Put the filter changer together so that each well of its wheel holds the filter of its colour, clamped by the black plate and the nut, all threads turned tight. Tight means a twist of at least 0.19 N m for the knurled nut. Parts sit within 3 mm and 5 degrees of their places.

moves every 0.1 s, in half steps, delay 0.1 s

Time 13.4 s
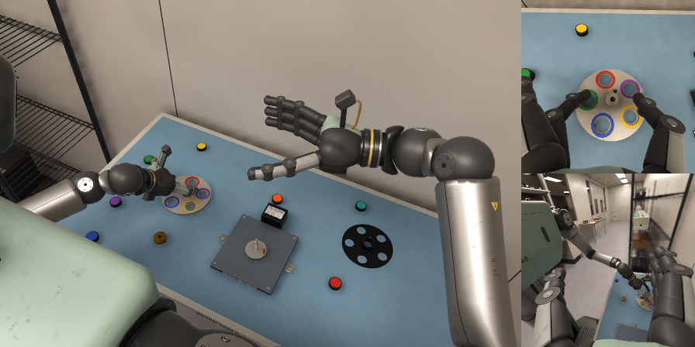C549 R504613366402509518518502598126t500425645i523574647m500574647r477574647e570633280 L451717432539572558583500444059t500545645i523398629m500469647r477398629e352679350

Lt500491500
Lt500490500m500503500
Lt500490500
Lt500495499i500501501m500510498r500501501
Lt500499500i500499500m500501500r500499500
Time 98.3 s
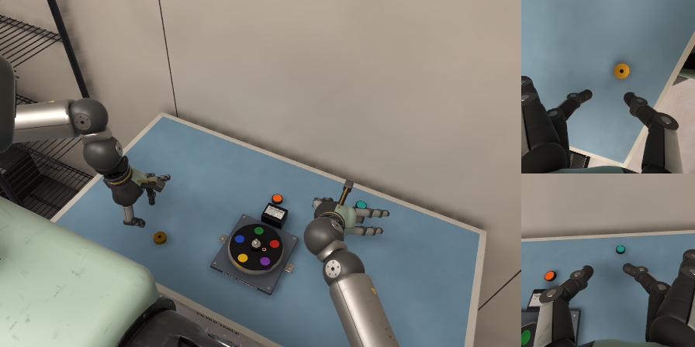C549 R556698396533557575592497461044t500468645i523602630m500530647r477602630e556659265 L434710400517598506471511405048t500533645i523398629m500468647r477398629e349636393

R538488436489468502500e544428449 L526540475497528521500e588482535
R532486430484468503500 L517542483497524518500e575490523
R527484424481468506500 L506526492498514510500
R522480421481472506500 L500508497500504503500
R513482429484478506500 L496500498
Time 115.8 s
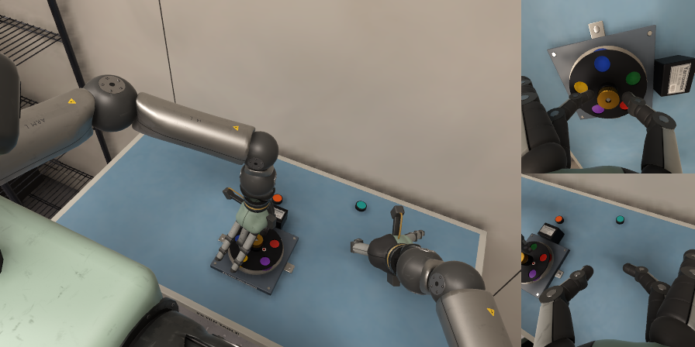C549 R567693368498574567600500503044t500468645i523602630m500530647r477602629e570626245 L502715386499600502560499580041t500530645i523397629m500472646r477400631e434614390

L499498498499390498500
L497498500500392500500
L496500498498392501500e502514496
L497498500500394500500e500504497
L499498498500392500500e505500496
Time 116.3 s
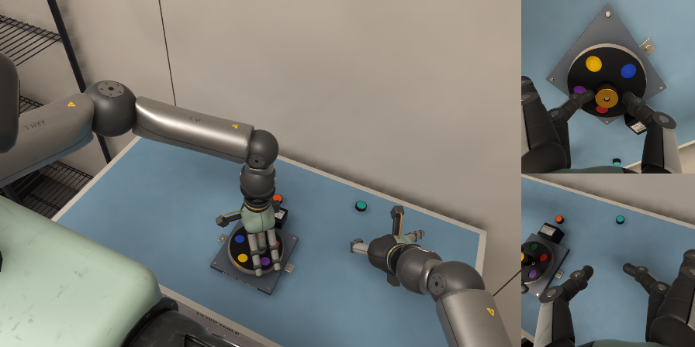C549 R567693368498574567600500503044t500468645i523602630m500530647r477602629e570626245 L502715386500600501463499593041t500530645i523397629m500472646r477400631e434617390

L497498500500390500500e505502496
L497498500500392500500e500500497
L497498500499392498500e502502499
L497498500500392500500t500498500m500501501r500498498e502504496
L497498500500392500500t500495500m500504501e509500495
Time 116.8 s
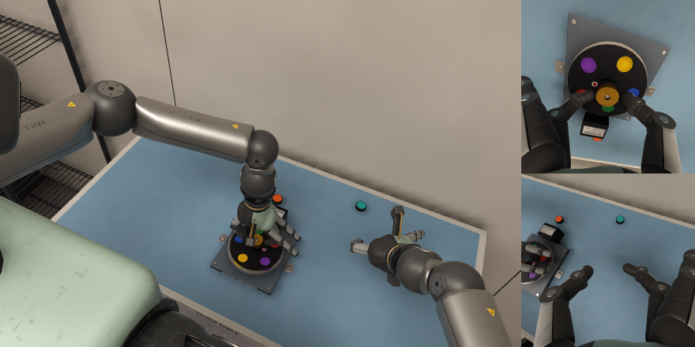C549 R567693368498574567600500503044t500468645i523602630m500530647r477602629e570626245 L502715386500600502401500517041t500530645i523397629m500472646r477400631e433617390

L497498500500400500500t500494500m500505500
L497498500500438500500t500494500m500506500e502506496
Lt500498499m500504499
Lt500496498i500502502m500507497r500499499
L497498497499508498500t500492497i500505504m500512495r500502501
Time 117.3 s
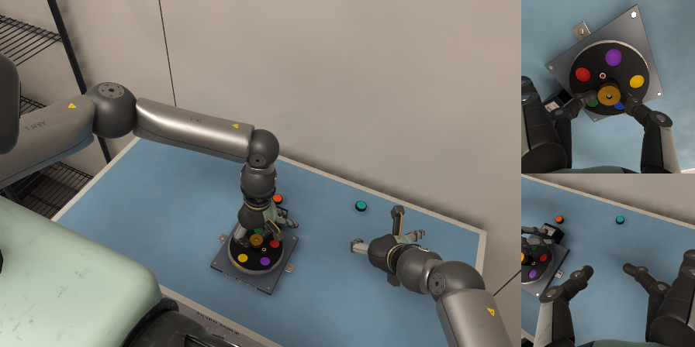C549 R567693368498574567600500503044t500468645i523602630m500530647r477602629e570626245 L502715386500600502413501450031t500526645i523397629m500477647r477401632e434618390

L497498497500546500500t500490497i500508506m500514495r500505504
L497496497500586500500t500489497i500506505m500514496r500506504
L497496497502604499500i500506505r500504503
L497496497502610499500i500507505r500502501e510466497
L496496495500610500500m500515495
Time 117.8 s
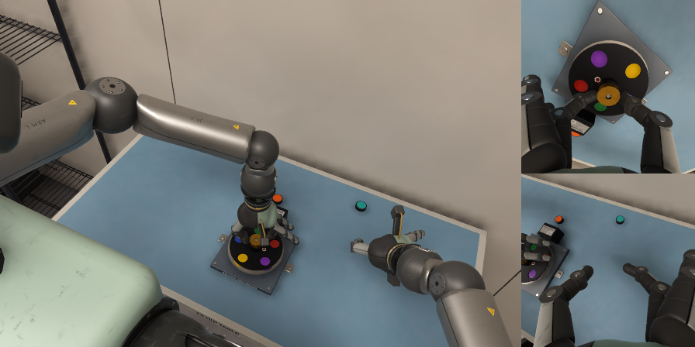C549 R567693368498574567600500503044t500468645i523602630m500530647r477602629e570626245 L502715386500600502400500502028t500524644i523405635m500478646r477410640e434615390

L496496495500610500500i500504503m500516495r500499500
L495496497500608500500i500505503
L493496495500608500500
L493496495501610502500i500502501r500501500
L492496497501610502500i500502501r500503502
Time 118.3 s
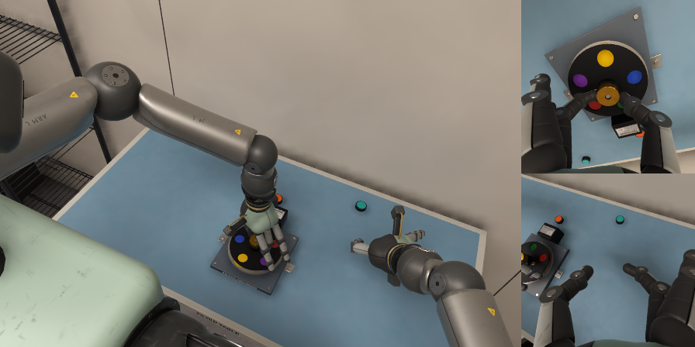C549 R568693368498574567600500503044t500468645i523602630m500530647r477602629e570626245 L503716386500600501450499586028t500523644i523414642m500478646r477412640e437606389

L490496498500610500500t500491497i500502501r500504502e508488493
L489498499500610500500e505496496
L490498501502608499500e502500496
L491496502503608500500i500502501m500515495r500503501e506502498
L491496505503608500500r500504502e503504497
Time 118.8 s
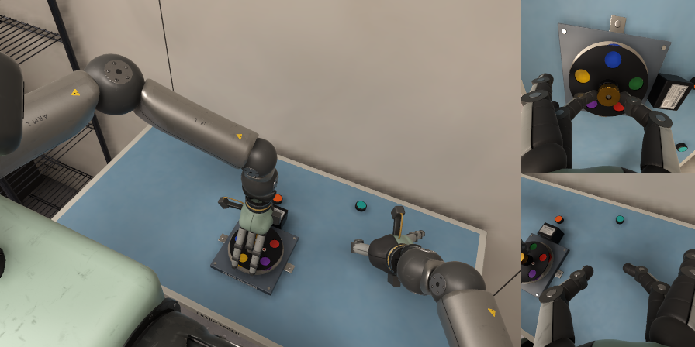C549 R567693367498574567600500503044t500468645i523602630m500530647r477602629e570626245 L503716385500600501549499587028t500524645i523416643m500479646r477416642e439602388

L491496505501608502500e503508497
L492498507500608500500i500502501r500504502e504504499
L492498507502608499500e503500500
L494496508502608499500e503500497
L495496507502608499500e503500497
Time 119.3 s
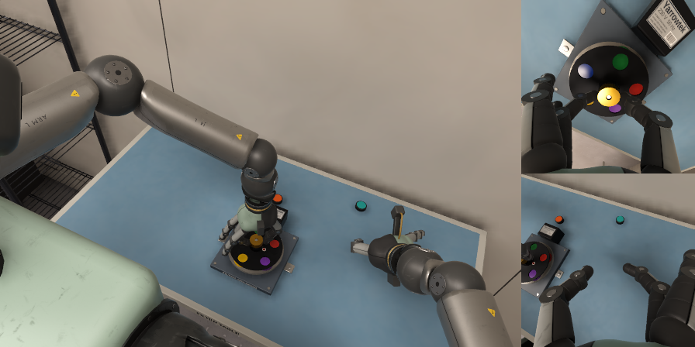C549 R567693368498574567600500503044t500468645i523602630m500530647r477602629e570626245 L502716385499600501600501503028t500525645i523419644m500479646r477421645e439603387

L497496508502608499500e504500499
L498498507502608499500e505502496
L498498507503608497500e502500499
L500496506503608497500
L501496504502606499500e514478488
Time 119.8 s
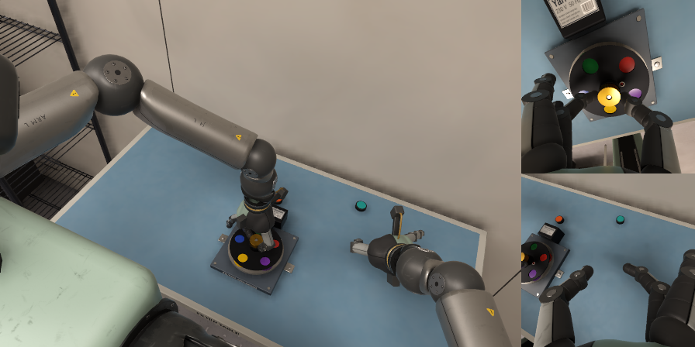C549 R567693368498574567600500503044t500468645i523602630m500530647r477602629e570627245 L501716386499600502553502415028t500525645i523419644m500479646r477422645e439602387

L503496503500602500500
L501496502502564499500
L501496502502524499500
hold
hold
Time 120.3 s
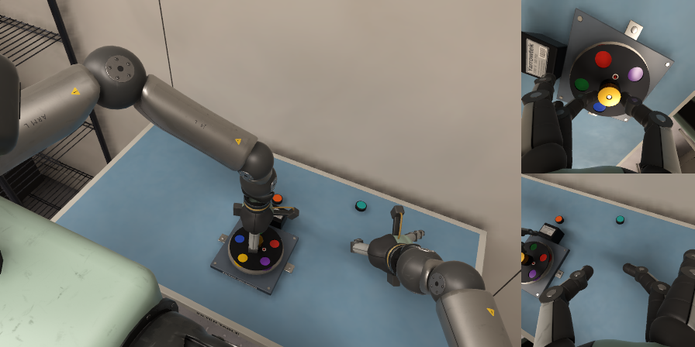C549 R567693368498574567600500503044t500468645i523602630m500530647r477602629e570627245 L501716386499600502487502401028t500525645i523419644m500480646r477422645e442597385

Lt500492498i500501500m500510497
Lt500497499m500503499
Lt500501500i500499500m500499500
L500496500499490498500i500499500
L500498500499452498500t500501500m500499500
L497498500500412500500m500499500
L496498501500394500500t500503500m500497500
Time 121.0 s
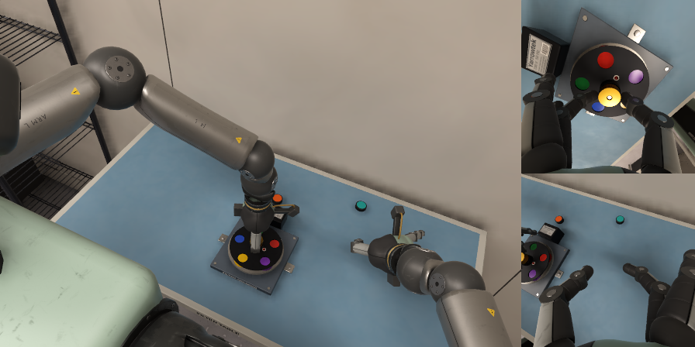C549 R567693368498574567600500503044t500468645i523602630m500530647r477602629e570626245 L502716386500600502502502400032t500527645i523419644m500478646r477422645e441599386

L496500501500390500500t500504500m500496500
L494500500500390500500m500497500
L494498500500390500500
L496498498500392500500t500500499i500491495m500498500r500490495
L496500498500394500500t500499500i500488493m500498500r500486492
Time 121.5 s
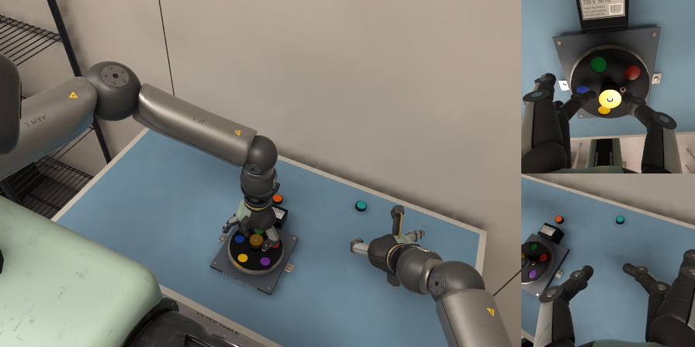C549 R567693368498574567600500503044t500468645i523602630m500530647r477602629e570626245 L502716386499600502587501450039t500531645i523419644m500474646r477422645e437608389

L496500498500390500500i500489493m500498500r500482489
L496498498500390500500i500493495r500485489e499522498
L496498498500390500500i500496497r500490492e503512497
L497498497500392500500i500490492e505500496
L497498497500394500500r500496496
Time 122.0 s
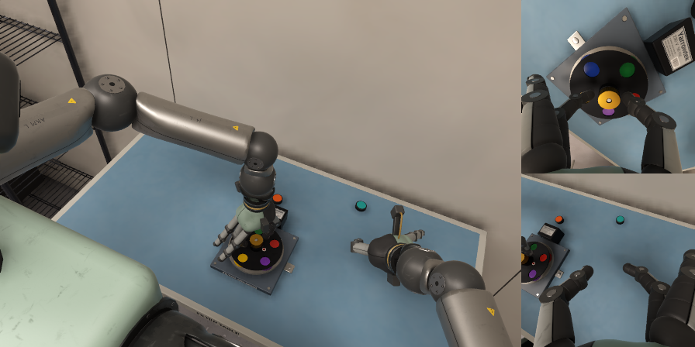C549 R567693368498574567600500503044t500468645i523602630m500530647r477602629e570626245 L502716386499600502587500548040t500530645i523406637m500472646r477402633e434614390

L499498498500392500500
L496500498498392501500e502518496
L497498500500390500500e505508496
L499498498500390500500e500500497
L499498498499390498500r500496496e502502499
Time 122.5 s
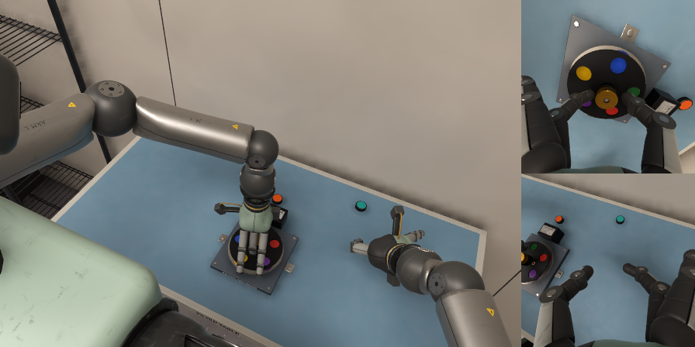C549 R567693368498574567600500503044t500468645i523602630m500530647r477602629e570627245 L502716386499600502505499600040t500530645i523399630m500472646r477402633e434618390

L497498500500390500500e500500497
L497498500500392500500e505500496
L497498500500390500500e505504496
L497498500500392500500r500496496e505500496
L497498500500390500500e505502496
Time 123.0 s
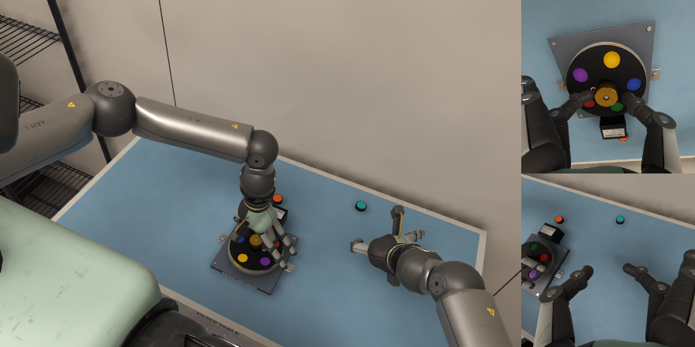C549 R567693368498574567600500503044t500468645i523602630m500530647r477602629e570626245 L502716386500600502417499555040t500530645i523399630m500472646r477403634e433618390

L499498498499390498500t500498500m500501500r500495495e503504497
L496500498499392498500t500495500m500505500e502502499
L497498500500400500500e505500496
L497498500500436500500t500495500m500505500
Lt500499500m500501500
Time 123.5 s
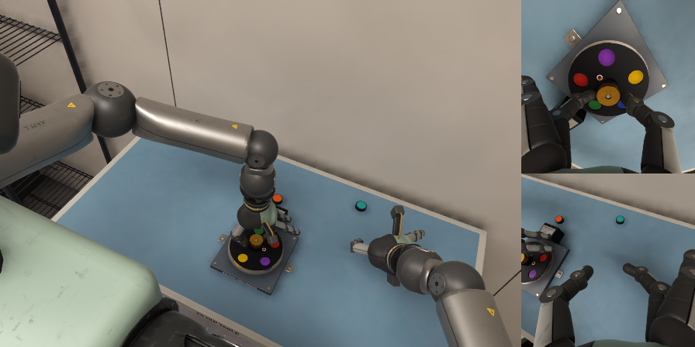C549 R567693368498574567600500503044t500468645i523602630m500530647r477602629e570626245 L502716386500600502409501459034t500527645i523399630m500475646r477402633e433618390

Lt500496499i500500499m500506499r500496497
L496498498500510500500t500492498i500503503m500511497r500499500
L497498497500546500500t500495499i500507505m500507498r500504503
L497496497500586500500t500493499i500507505m500508498r500507505
L497496497500606500500i500506505m500509497r500506505e512466495
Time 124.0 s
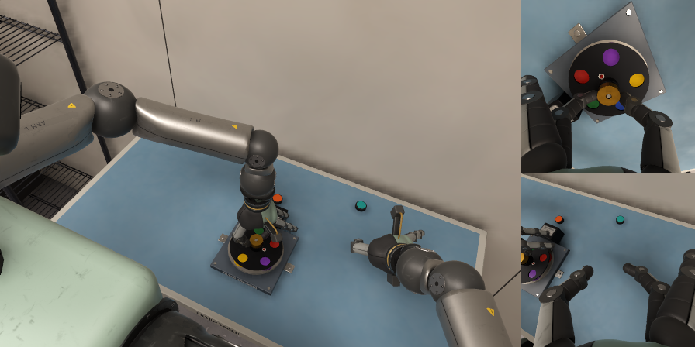C549 R567693368498574567600500503044t500468645i523602630m500530647r477602629e570626245 L502716386500600502407501463029t500524645i523403634m500478646r477402634e434618390

L497496497500610500500t500493498i500507504m500511497r500503502
L496498495502608499500t500493498i500507504m500513496r500501501
L496498495502610499500t500492497i500507504m500515495
L495496497500610500500i500507504m500516495r500503502
L493496495500610500500t500492497i500507504r500502501
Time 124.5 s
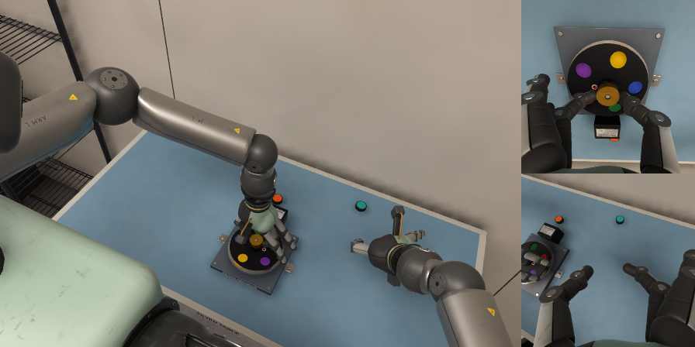C549 R567693368498574567600500503044t500468645i523602630m500530647r477602629e570626245 L503716386500600502420499559028t500523645i523413641m500477646r477410639e436609389

L493498495500610500500i500506503
L492496497501610502500r500501501
L490496498501610502500t500491497i500503501r500503502e513486491
L492498499500610500500e504504499
L491498502500608500500r500500499e503504497
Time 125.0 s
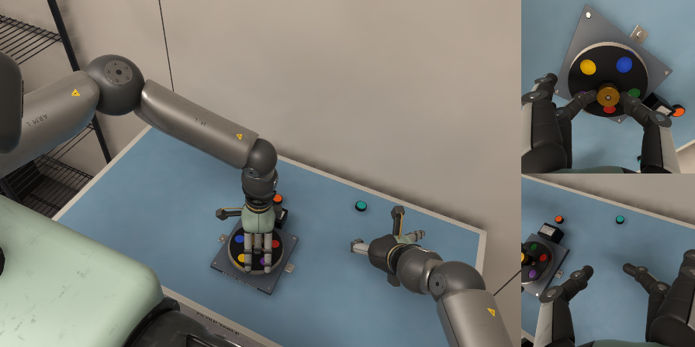C549 R568693367498574567600500503044t500468645i523602630m500530647r477602629e570626245 L503716386500600501510499600028t500524645i523421645m500478646r477413641e439603387

L491496502502608499500e503500500
L491498502503608500500m500514495r500501500e505504496
L493498504503608500500r500505503e506504498
L491496505502608499500r500507503e505498496
Re500502503 L492496507502608499500t500489497m500515495r500505502e502502499
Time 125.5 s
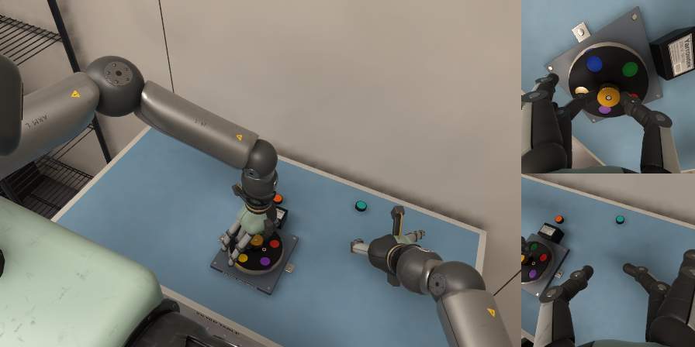C549 R567693367498574567600500503044t500468645i523602630m500530647r477602629e570627245 L502716385499600501591500542028t500524645i523422645m500479646r477416642e439603387

L495498507502606499500r500503501e500506497
L495498504502610499500r500502501e501506502
L497498505503610500500e505504496
L497498505503610500500e506500495
L497498505500610500500e506498495
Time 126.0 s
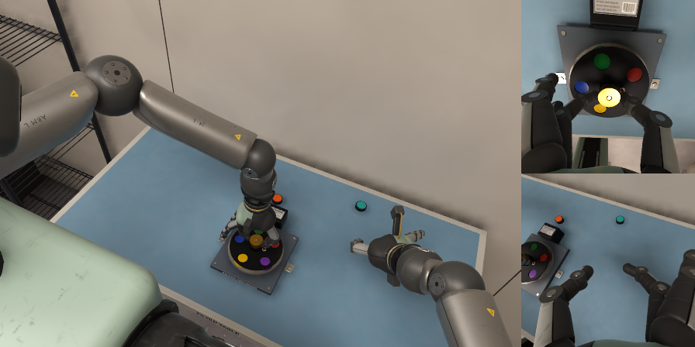C549 R567693368498574567600500503044t500468645i523602630m500530647r477602629e570626245 L502716386499600502583502445028t500525645i523422645m500480646r477422645e439603387

L498498504500608500500
L498498504502608499500
L498498501502602499500
L498498501502562499500
hold
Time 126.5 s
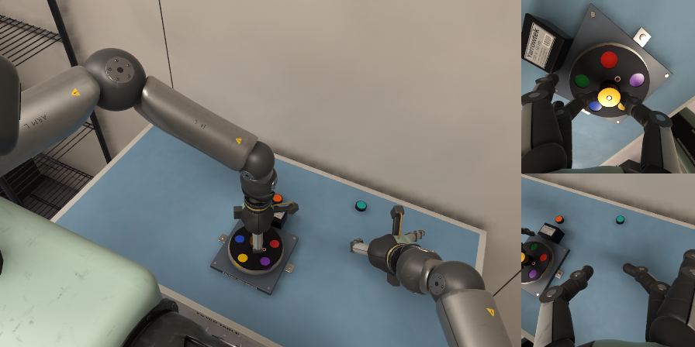C549 R567693368498574567600500503044t500468645i523602630m500530647r477602629e570627245 L502716386499600502491502400028t500525645i523422645m500480646r477422645e442597385

L498498501500502500500t500490497m500511497
Lt500493498m500506498
Lt500492498m500508498
Lt500493498m500507498
Lt500498499m500502499
Lt500501500m500499500
hold
L497498500500492500500m500499500
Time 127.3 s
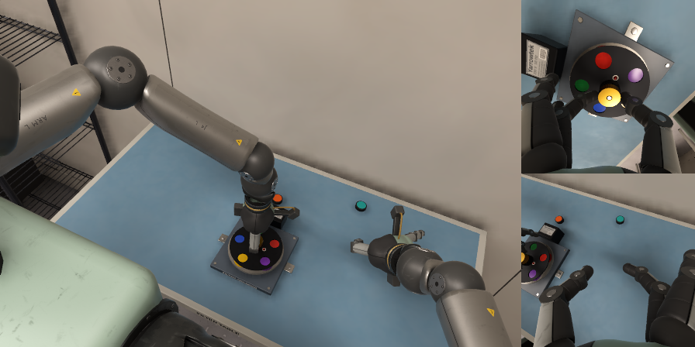C549 R567693368498574567600500503044t500468645i523602630m500530647r477602629e570627245 L502716386499600502488502401030t500526645i523422645m500479646r477422645e442597384

L497498500500454500500t500501500m500499500
L496498501500414500500t500502500m500497500
L494500500499394498500t500504499i500492496m500495500r500492496
L494500500500392500500t500504499i500484491m500495500r500486492
L496498498500392500500t500502500i500483490r500486492
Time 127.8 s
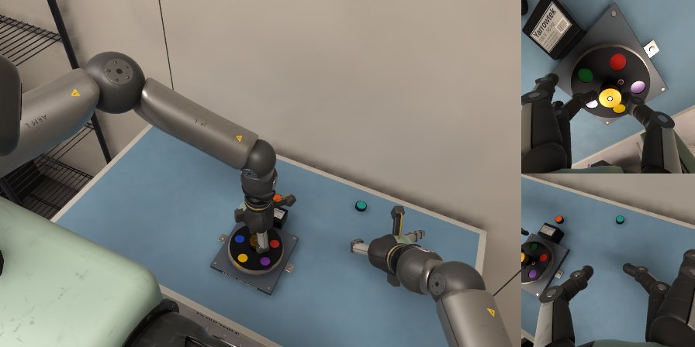C549 R567693368498574567600500503044t500468645i523602630m500530647r477602629e570626245 L502716386499600502540502409036t500529645i523421644m500476646r477421644e439602387

L496498498500390500500t500500501i500484490r500487491
L496498498500392500500t500499500i500490493r500489492
L496500498500392500500i500493495m500499501r500491494
L497500497500392500500
L496498498500392500500r500497497
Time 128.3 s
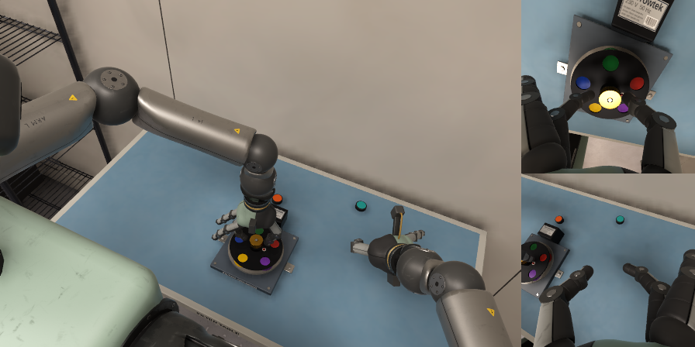C549 R567693368498574567600500503044t500468645i523602630m500530647r477602629e570626245 L502716386499600502600501498041t500530645i523399631m500472647r477400631e435613390

L496498498500392500500i500498498
L496500498500392500500
L497500497500390500500e499514496
L499498498500392500500e505496496
L499496498500394500500e505500496
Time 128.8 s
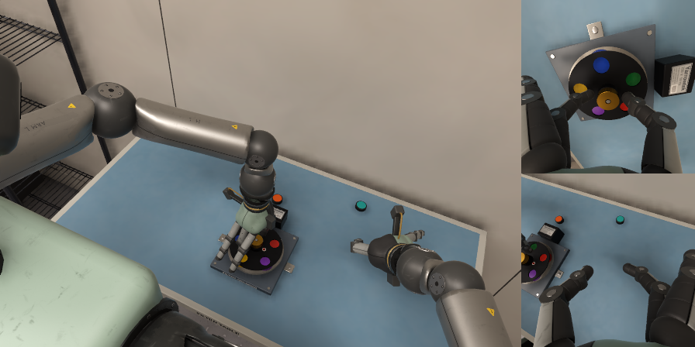C549 R567693368498574567600500503044t500468645i523602630m500530647r477602629e570626245 L502716386499600501561499579041t500530645i523399631m500471647r477398629e433618390

L499498498500392500500e505500496
L499500498500392500500e502500496
L499498498500392500500e502504496
L497498500499390498500e504500499
L497498500499390498500
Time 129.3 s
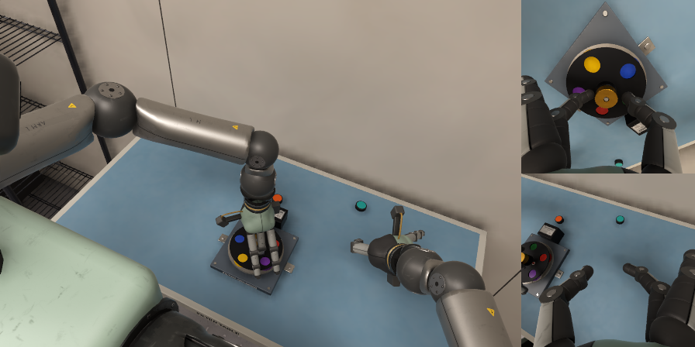C549 R567693368498574567600500503044t500468645i523602630m500530647r477602629e570626245 L502716386500600502456498590041t500530645i523399631m500471647r477398629e433618390

L497498500500390500500e505502496
L496498498500390500500e507496496
L497496500500390500500e507498496
L497498500499392498500t500499500i500498498m500503500r500499500e506504498
L497498500499394498500t500495500m500506500e506500498
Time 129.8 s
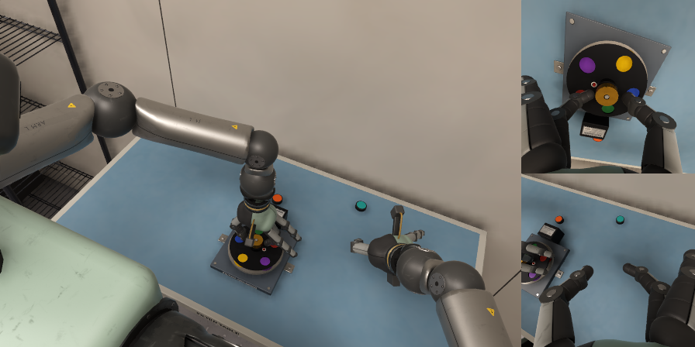C549 R567693368498574567600500503044t500468645i523602630m500530647r477602629e570626245 L502716386500600502402500518041t500530645i523399631m500471647r477398629e433618390

L496498498500400500500e505502496
L496498498500438500500t500495500m500505500
L496500498500478500500t500498500m500501499
L497498500t500495499i500498498m500510497r500502501
L497498500500508500500t500488496i500501501m500521492r500504504
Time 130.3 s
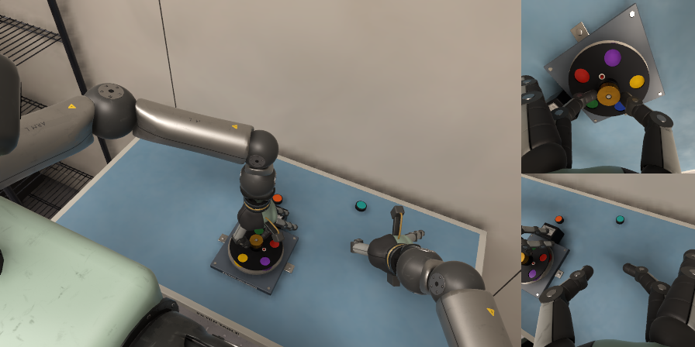C549 R567693368498574567600500503044t500468645i523602630m500530647r477602629e570626245 L502716386500600502412501452031t500526645i523400632m500477647r477397629e433619390

L497498500500542500500t500482493i500505504m500528488r500506505
L497498497500580500500t500481493i500507505m500529487r500506505
L496496495502598499500t500480492i500507505m500530486r500506505
L496496495500604500500i500507505m500531486r500506505e512468495
L496496495500602500500i500507504m500532485r500507505
